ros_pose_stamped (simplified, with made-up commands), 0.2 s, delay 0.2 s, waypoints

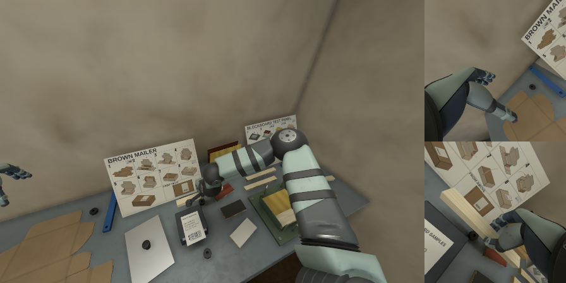R 501 -126 133, 0 0 -100, 100 0 0, 19, tips 12 23 104, 19 55 105, 6 55 105, -8 36 47. L 582 406 358, 0 0 -100, -100 0 0, 81, tips 13 10 103, 18 -89 104, 3 -89 105, -11 -90 102. Base. Head -22 37. Camera 136 -31 717, 74 -30 -60, -38 -93 0
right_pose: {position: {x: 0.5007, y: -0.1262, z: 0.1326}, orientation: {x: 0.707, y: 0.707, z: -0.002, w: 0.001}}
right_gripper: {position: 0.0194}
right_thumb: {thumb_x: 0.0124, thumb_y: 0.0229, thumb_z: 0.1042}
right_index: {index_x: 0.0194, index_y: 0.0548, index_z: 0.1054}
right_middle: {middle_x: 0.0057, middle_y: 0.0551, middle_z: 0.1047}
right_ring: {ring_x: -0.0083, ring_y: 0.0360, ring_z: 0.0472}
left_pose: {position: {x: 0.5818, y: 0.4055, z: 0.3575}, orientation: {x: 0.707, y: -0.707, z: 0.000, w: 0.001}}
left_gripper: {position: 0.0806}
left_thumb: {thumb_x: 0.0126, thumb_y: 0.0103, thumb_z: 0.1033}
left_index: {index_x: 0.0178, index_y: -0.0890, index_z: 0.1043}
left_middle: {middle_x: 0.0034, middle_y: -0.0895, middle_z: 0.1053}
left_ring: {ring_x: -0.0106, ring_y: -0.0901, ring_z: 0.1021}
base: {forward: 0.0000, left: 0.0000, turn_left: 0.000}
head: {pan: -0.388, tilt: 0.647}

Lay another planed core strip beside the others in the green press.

right_pose: {position: {x: 0.4650, y: -0.2195, z: 0.1374}, orientation: {x: 0.704, y: 0.710, z: -0.006, w: -0.002}}
right_gripper: {position: 0.0055}
right_thumb: {thumb_x: 0.0144, thumb_y: 0.0439, thumb_z: 0.0968}
right_index: {index_x: 0.0189, index_y: 0.0449, index_z: 0.1020}
right_middle: {middle_x: 0.0051, middle_y: 0.0453, middle_z: 0.1008}
right_ring: {ring_x: -0.0082, ring_y: 0.0351, ring_z: 0.0470}
left_pose: {position: {x: 0.5819, y: 0.4051, z: 0.3578}, orientation: {x: 0.707, y: -0.707, z: 0.000, w: 0.000}}
base: {forward: -0.0002, left: 0.0002, turn_left: 0.000}
